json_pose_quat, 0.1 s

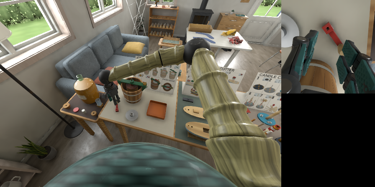R 610 209 902, 3 -1 -100, 63 77 1, 44. Base. Head 1 49. Camera 128 1 1535, 66 1 -75, 2 -100 0
{"arm": {"position": [0.610, 0.209, 0.902], "rotation": [0.018, 0.337, 0.941, -0.001], "gripper": 0.044}, "base": [0.000, 0.000, 0.000], "head": [0.019, 0.854]}

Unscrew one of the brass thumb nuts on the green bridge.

{"arm": {"position": [0.620, 0.208, 0.929], "rotation": [0.013, 0.555, 0.832, -0.007]}}
